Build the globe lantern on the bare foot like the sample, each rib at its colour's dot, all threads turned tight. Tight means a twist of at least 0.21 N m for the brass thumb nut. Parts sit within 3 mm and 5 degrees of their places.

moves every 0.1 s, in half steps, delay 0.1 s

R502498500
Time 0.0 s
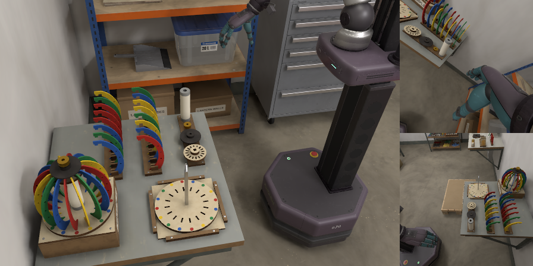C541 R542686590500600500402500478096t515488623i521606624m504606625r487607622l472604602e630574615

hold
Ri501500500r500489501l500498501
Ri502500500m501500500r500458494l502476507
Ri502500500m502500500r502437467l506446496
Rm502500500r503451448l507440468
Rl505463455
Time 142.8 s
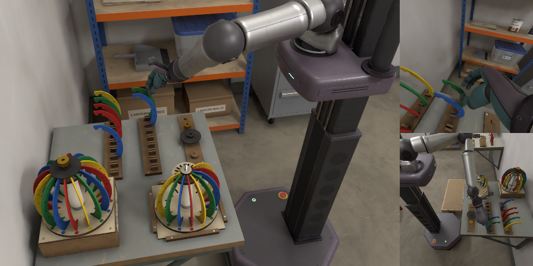C541 R459707537450586497484494599018t515530624i524564625m506563625r491540566l479539559e518608450

R490522498i500495500m500495500
R490524498t500503500i500495500m500495500
R492518501t500503500i500495500m500495500
Rt500503500i500495500m500495500
Rt500503500i500495500m500495500
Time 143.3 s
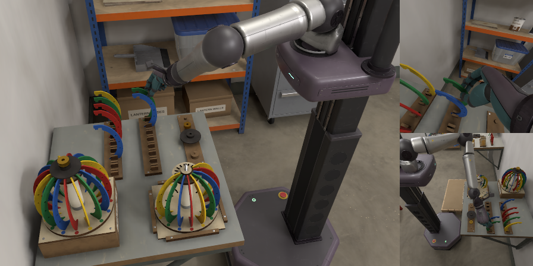C541 R457710536450586497484494599005t515535624i524556625m506555625r491540566l479539559e518612450

Rt500503501i500495500m500500499
Rt500502499i500499499m500498498
R500500500t501507497i499497498m499496497r499501499l500500499
Rt501511495i498495497m499493497r500500497l501500497
Rt501511496r500500497
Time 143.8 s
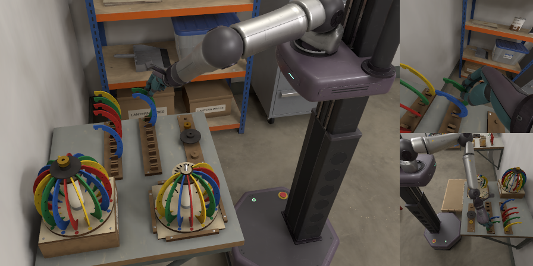C541 R457711536450586497484494599001t515537624i524553625m506553625r490540565l479539559e518612451

Rr500500497l501501497
Rr500500497l501501498
Rr500499498l501500498
hold
Rr500498498l500500499
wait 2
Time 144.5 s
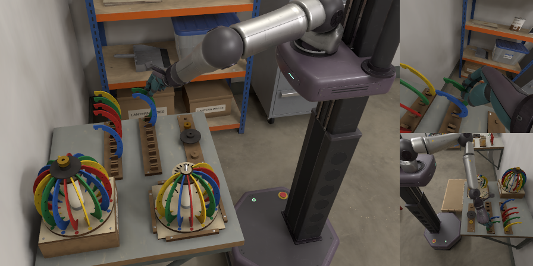C541 R457711536450586497484494599000t515538623i523552625m506553625r491539560l479539554e518612450

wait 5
R502490500
R502480500
R502464502
R502450502
R504440503
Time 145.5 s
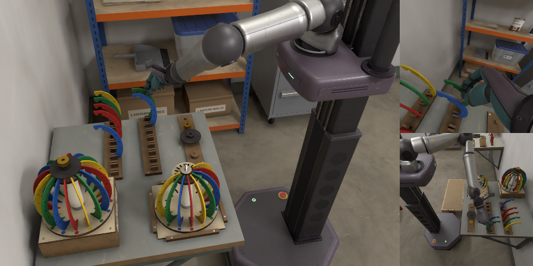C541 R457708536450586497484494599000t515538623i523553625m506553625r491538559l479540554e518609451

R508438503
R537454510e511458492
R571472513500498500500
R569488511
hold
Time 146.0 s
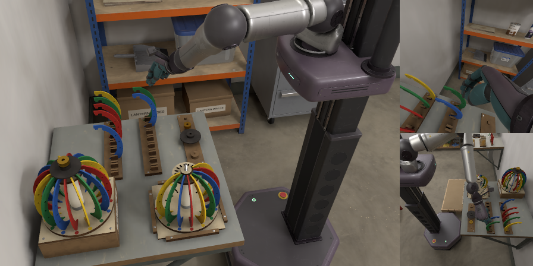C541 R462698537450586497484494599000t515542622i523551624m506549624r491538559l479540554e520599450

hold
hold
hold
hold
hold
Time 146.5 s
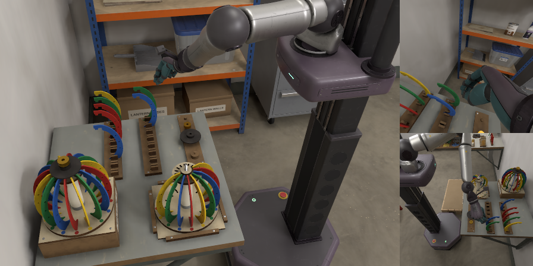C541 R467697538450586497483494598000t515542622i523551624m506549624r491538559l479540554e520599449

R502498502
hold
hold
hold
hold
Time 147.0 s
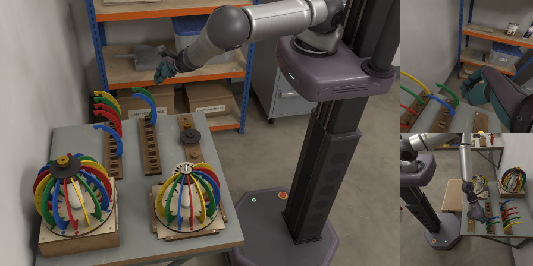C541 R467697538450586497483494598000t515542622i523551624m506549624r491538559l479540554e520599449

hold
hold
hold
hold
R482520499t500497501i500503500m500503500r500501503l500500504
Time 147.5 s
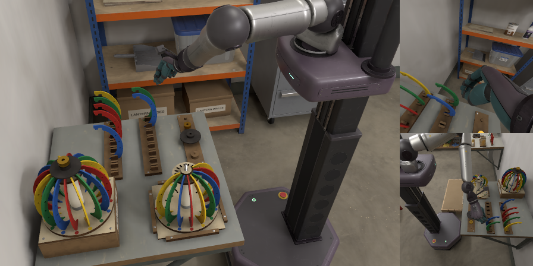C541 R467697538450586497483494598000t515542622i523551624m506549624r491538559l479540554e520599449

R464538497500502500500t500488502i501511501m501514502r499502507
R460548496t500489502i501512501
R468542497l500500502
R482530499m500503500r500501501l500500502
R492520501
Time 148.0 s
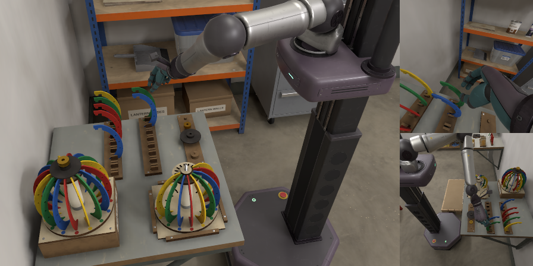C541 R461704537450586497484494599016t515531624i524562625m507563625r490539566l479540558e519605450

hold
R500504502
hold
hold
hold
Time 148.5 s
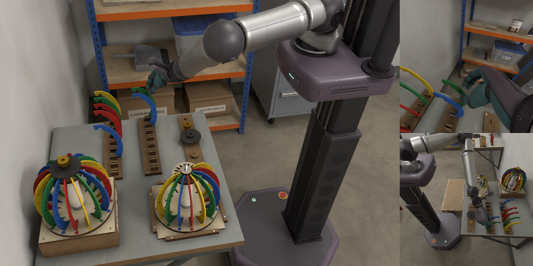C541 R459707537450586497484494599018t515531624i524563625m506563625r490540566l478540559e518608450

R494510501t500506500i500495500m500495500
R488520502
R488524502t500505500i500495500m500495500
R490518502t500505500i500495500m500495500
R496510501t500504500i500495500m500495500
Rt500505500i500495500m500495500
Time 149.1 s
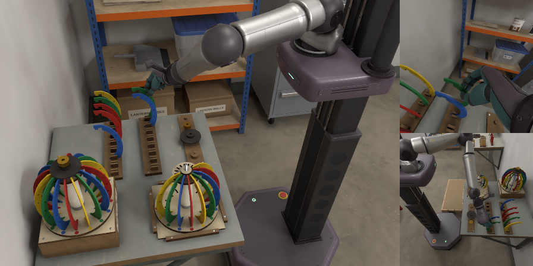C541 R457710537450586497484494599005t515537625i524557625m506557625r490540566l478540559e518611451

Rt500501500i500496500
Rt500506498i499498499m500498499r500500499
Rt501511496i498496498m499497498r500500497l500500498
Rt501515494i498495497m499495496l501500497
Rt501513495r500500497
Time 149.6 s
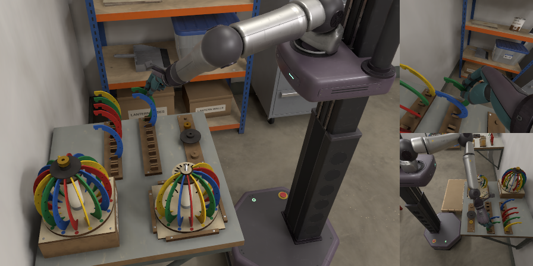C541 R457711537450586497484494599000t515539625i524554626m506554626r490540565l478540559e518612451

Rt501513496i499493498m500493497r500500497l501501498
Rr500500497l501500498
Rr500499498l500500498
Ri498493497r500498499
Rt502513495r500498499
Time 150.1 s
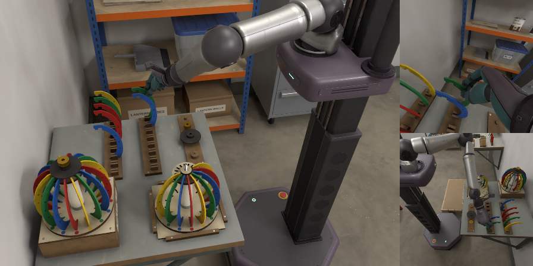C541 R457711537450586497484494599000t515540625i524554626m507554625r490539560l479540554e518612451

Rr500499498
hold
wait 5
R502490502
R502480502
R504464503
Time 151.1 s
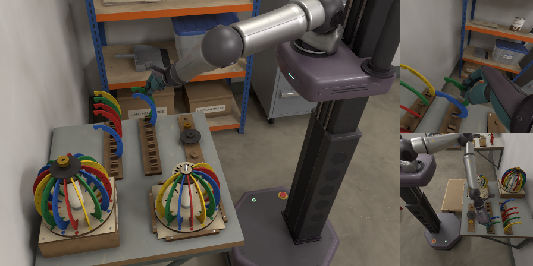C541 R457710537450586497484494599000t515540624i524554625m507554625r490538559l479540554e518611451

R504452503
R504442503
R508440503
R537454508e511460494
R573472511e517482480
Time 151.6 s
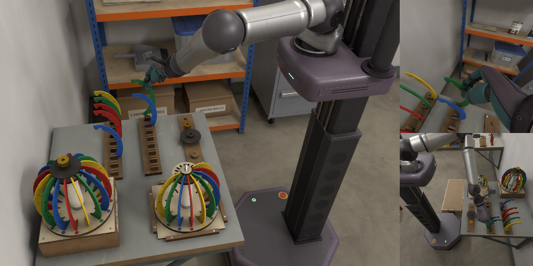C541 R457700537450586497484494599000t515540624i524554625m507554625r490538559l479540554e518601452

R615486502500496500500e528502464
R638490483500492500500e543514444
R636494442500486500500
R618498403500482500500
R589502370500476500500e626514390
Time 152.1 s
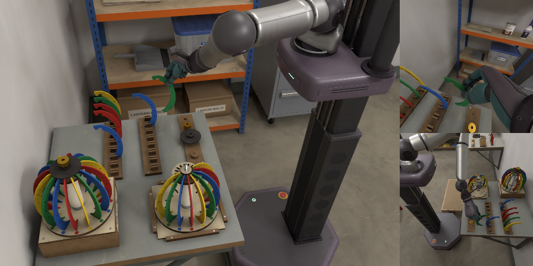C541 R479696534450586495480494598000t515540624i524554625m507554625r490538559l479540554e525600443

R567506353500472500500e643508397
R552506346500464500500e656508407
R546508345500460498500e659506425
R544508345500454498500
R544508345500450498500
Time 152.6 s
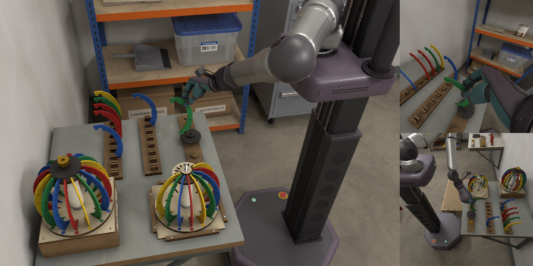C541 R494697502452587485459493591000t515540624i524554625m507554625r490538559l479540554e556603421

R544506343500448500500e656496469
R544506343502448500500e654498483
R544506347502452500500e647494494
R540508356500458500500e625492503
R524516384500470500500
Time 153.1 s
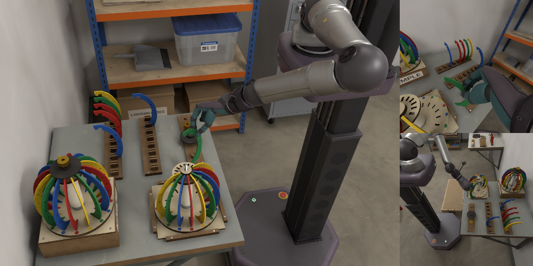C541 R504699467461587470429492569000t515540624i524554625m507554625r490538559l479540554e589602414

R509524418500482500500
R499530455
R497528481
R499522496
R498514502
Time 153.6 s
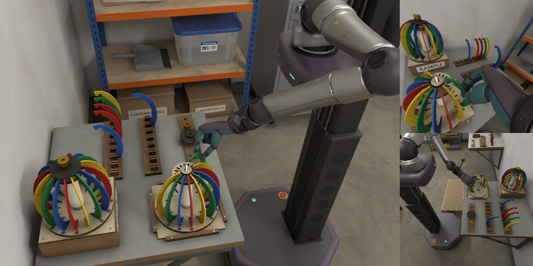C541 R507704450466587465420492559000t515540624i524554625m507554625r490538559l479540554e601605415

R500508502498500500500
R500502502
hold
hold
R502500502500498500500
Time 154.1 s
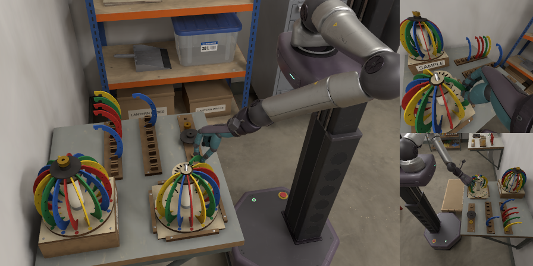C541 R506706449466587465420493559000t515540624i524554625m507554625r490538559l479540554e601607415

R502500502498498500500
R504502503498496500500
R502504502
R502508502
R500508502
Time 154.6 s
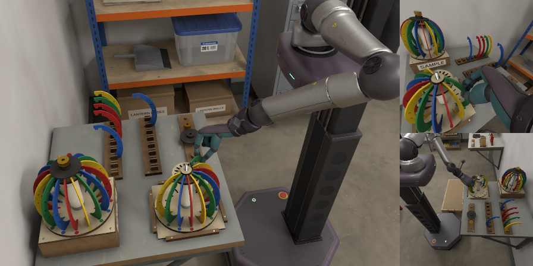C541 R507707449467587463418493557000t515540624i524554625m507554625r490538559l479540554e600607414

R502508502
R502508502
R502510502
R500510502
R500508500
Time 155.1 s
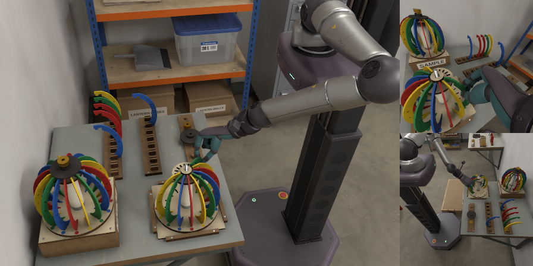C541 R507709449467587463418493557000t515540624i524554625m507554625r490538559l479540554e600609414

R500508502500502500500
R502506502
hold
R502498502
hold
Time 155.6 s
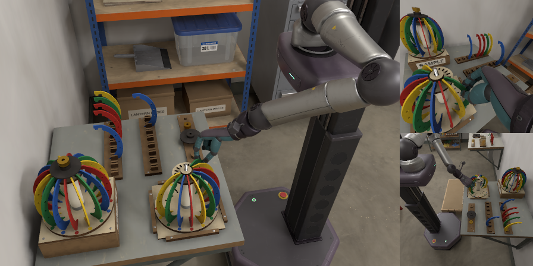C541 R507710449467587463419493558000t516540624i524554625m507554625r490538559l479540554e600611414

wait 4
Rt501509497i499495498m500495498
Rt500503499i500499499m500499499
R502496502t500499500i500501500m500501500
R501490504t500497500i500503500m500503500
R504466513t500495500i500505500m500505500r500500501
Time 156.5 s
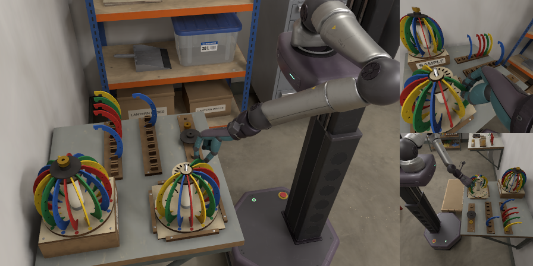C541 R507709449467587464419493558002t515538625i524556625m507555626r490538559l479540554e600610414

R500444524500504500500t500491500i500508500m500508500r500500502l500500502
R465440541498514500500t500494500i500506500r500501505l500500503
R423454555498526500500m499503500r500501504l500500503
R385476563498538500500e376472503
R366492566500546500500r500501501l500500502e373492509
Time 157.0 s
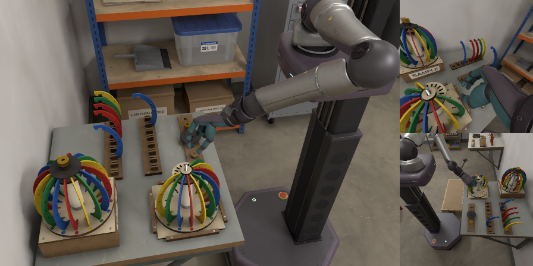C541 R499700456463587466425494566018t515531624i524563625m506563626r490539563l478540557e592600414

R362500566500552502500r500501501
R362502566500556502500r500501501
R362504566500556502500r500501501
R362504566500556500500r500501501l501499501
R362504566500552500500r500500501
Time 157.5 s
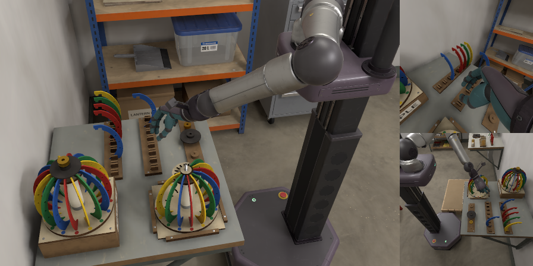C541 R469700471453586483456494589018t515530624i524563625m506563626r490540565l478540559e565600418

R365506564500546500500
R376512554500536502500
R395520540500524502500
R422524522
R448522510
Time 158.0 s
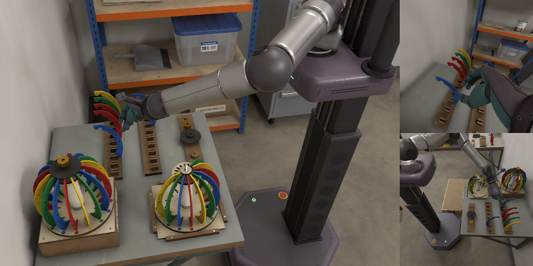C541 R441703483450586497483494598018t515530624i524563625m506563626r491540566l479539560e543611427

R469516503500502500500
R482508501
R492504501
hold
hold
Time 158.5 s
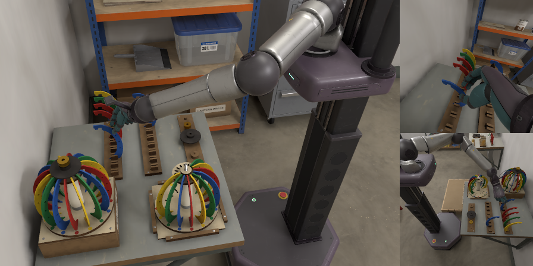C541 R435706484450587498485494599018t515530624i524563625m506563626r491540566l479539560e537617431

hold
R493512503498498502500t500505500i500495500m500495500
R488524502
R488528502t500505500i500495500m500494500
R491520503t500505500i500495500m500494500
R496508501t500505500i500495500m500494500
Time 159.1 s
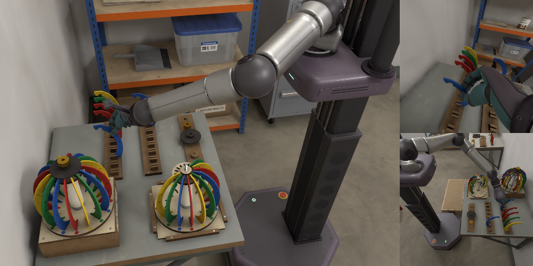C541 R433710484449586497484494599007t515536625i524558625m506557626r491540566l479539560e536620432

Rt500505500i500495500m500494500
Rt500501499m500499499
Rt500506498i499498499m500497498l500500499
Rt501512496i499497498m500495497r500500497l500500497
Rt501514495i498496498m500494497
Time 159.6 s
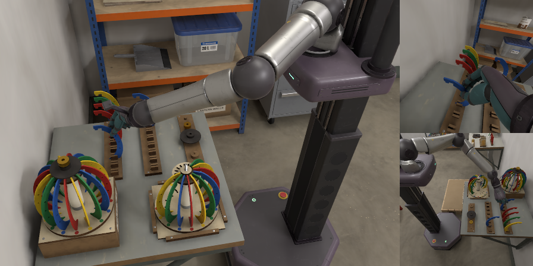C541 R433711484449586497484494599001t515538625i524554626m506554626r491540566l479539559e536621433

Ri499495498r500500497l501500497
Ri499494498m499493497r500500497l501501497
hold
Rr499499498l500500498
hold
Rr500498498
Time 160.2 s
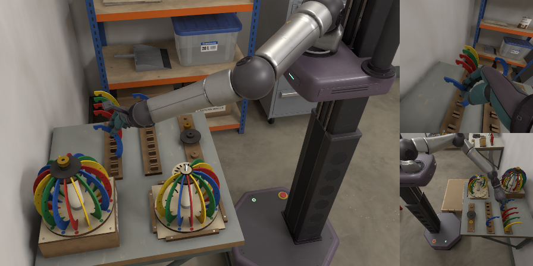C541 R433711484449586497484494599000t515539624i524554625m506554626r490539560l479539554e536621433

hold
hold
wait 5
R502490502
R502480502
R502464502
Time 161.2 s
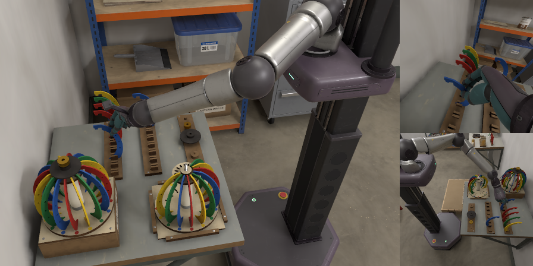C541 R433710484449586497484494599000t515539624i524554625m506554626r491538559l479539553e536621433

R502450502
R502440502
R508438499500498500500
R532450491500492500500
R562466479500482500500
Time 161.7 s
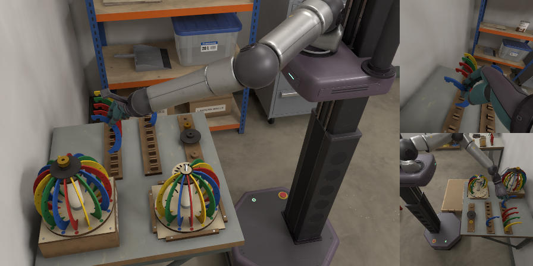C541 R433699483449586496483494598000t515539624i524554625m506553626r491538559l479539553e536613432

R599484465500464500500
R622496456500446500500
R635504452500432498500
R633508454502424498500e544440489
R629508453502422498500e536462491
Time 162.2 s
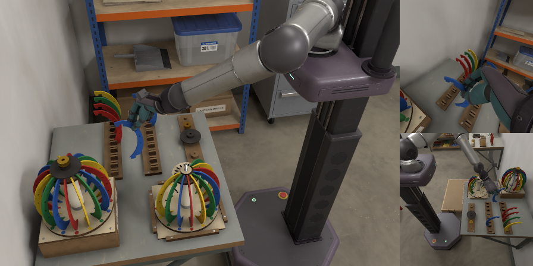C541 R456697474454586480451494587000t515539624i524554625m506553626r491538559l479539553e548598425

R627508453500420500500e532488489
R629506449498420500500e531500484
R632508447498422500500e536518479
R630508447500430498500e546530477
R621510448500440500500e552536476
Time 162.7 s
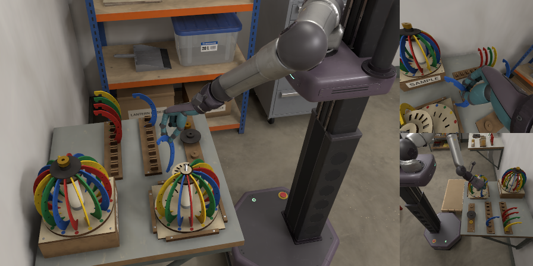C541 R484699462473587459411493545000t515539624i524554625m506553626r491538559l479539553e556594422

R588518453500458500500e545536481
R552526462498474500500e533534485
R520530475
R506526489
R501520496
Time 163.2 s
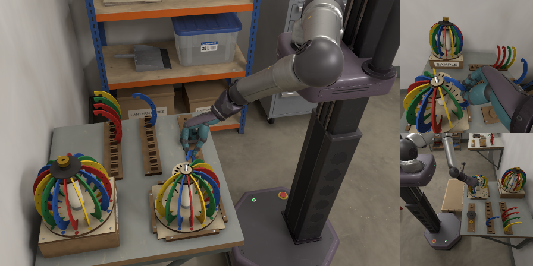C541 R499704453484587454403494522000t515539624i524554625m506553626r491538559l479539553e565602418

R500512502
R500506502
hold
hold
hold
hold
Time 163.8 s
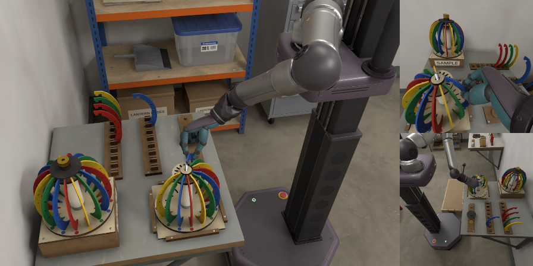C541 R499706452484587453403494522000t515539624i524554625m506553626r491538559l479539553e565604418

R504500503499498504500
R505500505499498506500
R505504505499498506500
R504506503
R502508500
R502508500
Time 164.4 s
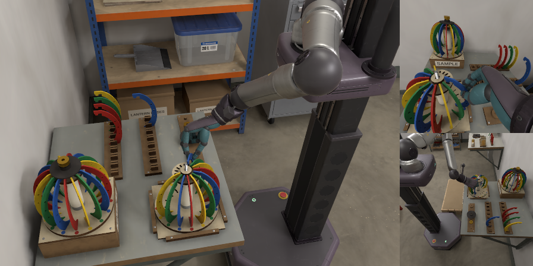C541 R499707452482586453403491521000t515539624i524554625m506553626r491538559l479539553e566607417

R502508502
R501508504
R501508504
R501508504
R502508502
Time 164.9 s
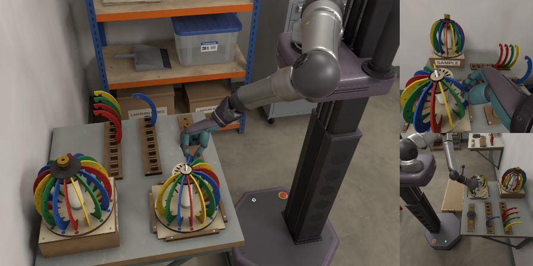C541 R499709452482586453403491521000t515539624i524554625m506553626r491538559l479539553e565609417

R502508502
hold
hold
R502498502
hold
hold
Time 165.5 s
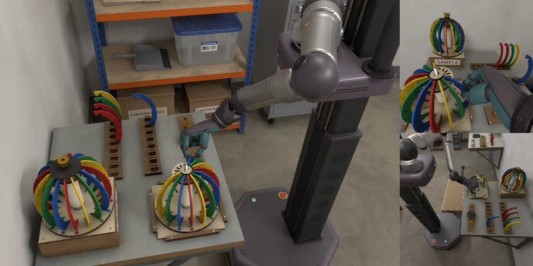C541 R499710452482586453403491521000t516539624i524554625m506553626r491538559l479539553e565610417

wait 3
Rt500508497i499496499m500496498
R502498502t500502500i500499500m500499500
R502496502t500499500i500502500m500502500
R501492506t500497500i500504500m500504500
R504478529498504500500t500494500i500508500m500508500r500500501l500500501
R499464557498508500500t500492500i500508500m500509500r500501503l500500502
R467462582500522500500t500495500i500505500m500506500e449480518
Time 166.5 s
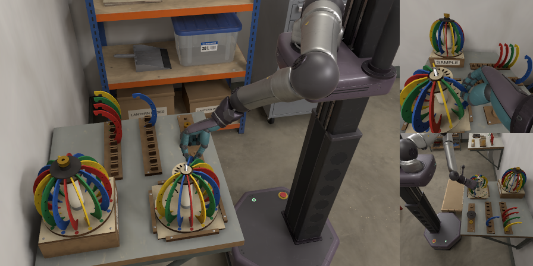C541 R500709453482586453403491521008t515536624i524558626m507558626r491537559l479539554e564609417

R425472592500538500500r500502505l500500502e433478526
R391484590500556500500l500500502e428464531
R375490586498568500500e432458534
R374492582498576500500m500499499l500500502e442458534
R375492578498578498500r499501501e451468531
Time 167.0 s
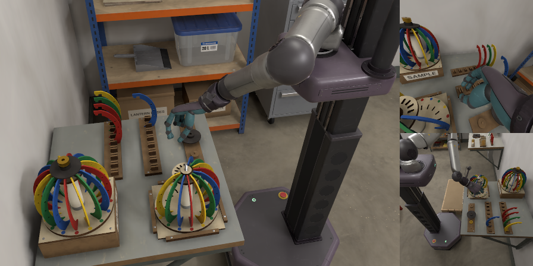C541 R483703472469586460413492549018t516531624i524563626m507564626r491540565l479539557e550603423

R375492576500580498500l500500502e455484530
R373492576500580498500e458508526
R371494577500578500500
R371494577498572500500
R380500571498560500500
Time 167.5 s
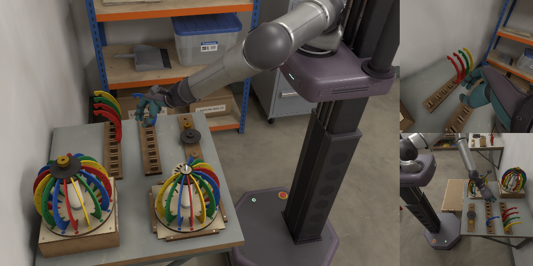C541 R455702489453586482455493589018t515530624i524563626m506563625r490540566l478539559e539600430

R394504561498544500500
R423514543500526500500
R449520527
R474522512
R487516506
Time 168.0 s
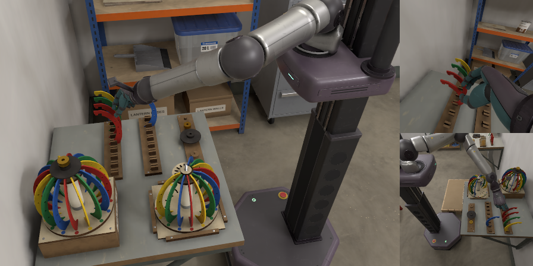C541 R434704502450586497484494599018t516530624i524563626m507563625r490540566l478539559e529612438

R495510503500500500500
hold
hold
hold
R493512503t499505500i500494500m500496500
R488524502
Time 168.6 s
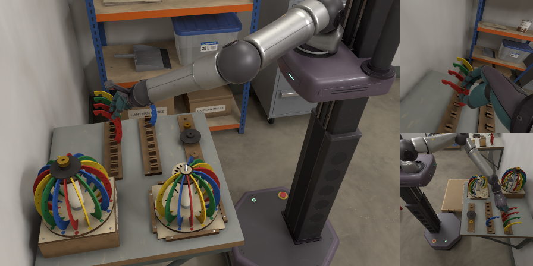C541 R432706502450586497484494599018t516530624i524563626m507563625r490540566l478539559e527615440

R485528504t500505500i500494500m500496500
R490520502t500505500i500494500m500496500
Rt500504500i500494500m500496500
R500502502t500505500i499494499m500495500
Rt500500499i499498499m500495500
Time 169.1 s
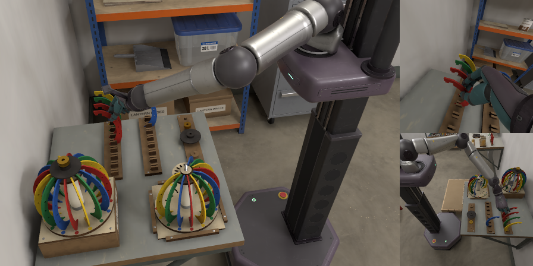C541 R429711502450586497484494599003t515538625i524555626m507556625r490540566l478539559e526620441

Rt500500499m500495500
Rt501507498i499495499m500499499
Rt501514496i499494498m499499498r500500497l501500498
Rt502517495i498492497m499497497
Rt501515495m499495497r500500497l501501497
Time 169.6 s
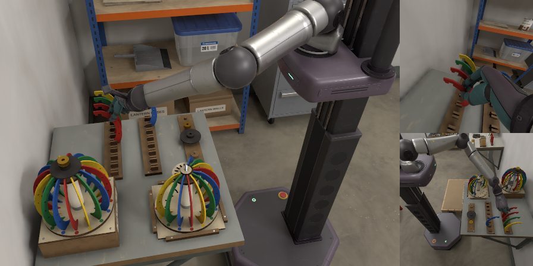C541 R429711502450586497484494599000t515538624i524553626m507554625r490540565l478539559e526620441

Rt501513495r500500497
Ri498491497r500499498l501500498
Ri499493498
Rr500498499
Rr500499498
Rr500499498
Rr500499498
hold
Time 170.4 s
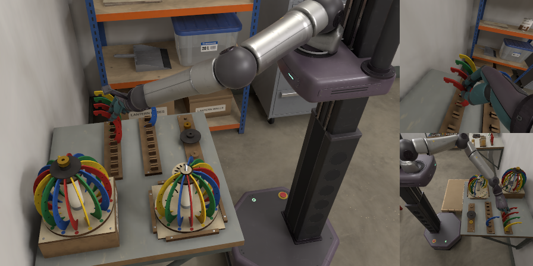C541 R429711502450586497484494599000t515539624i525553626m506554625r490538560l479539555e526620441

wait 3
R502490502
R502480502
R502464502
R502450502
R502440502
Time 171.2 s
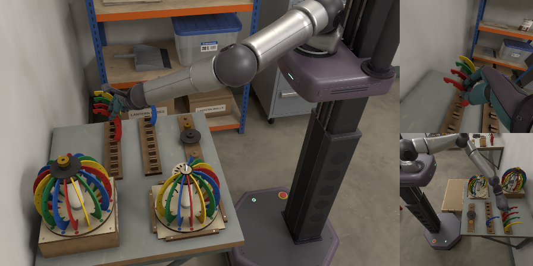C541 R429708502450586497484494599000t515539624i525553626m506554625r490538559l479539555e526618441

R506436499500498500500
R529450484500488500500
R554466464500476500500
R584486442500456498500
R602496431500438498500
